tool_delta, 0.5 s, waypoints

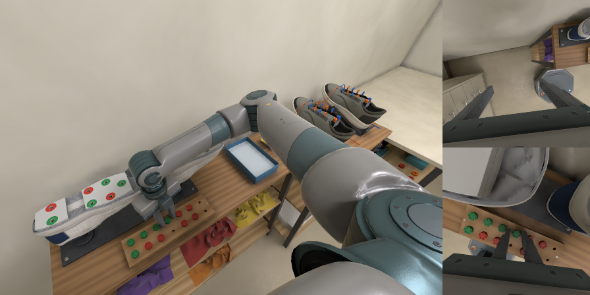R -178 624 308, 0 100 0, 64 0 77, 31. L -648 353 -65, 0 100 0, 83 0 55, 128. Base. Head -33 44. Camera 649, 0 69 72, 100 0 0

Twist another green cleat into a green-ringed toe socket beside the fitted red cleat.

R500500500500500501469 L500500500 B500500500 E502500
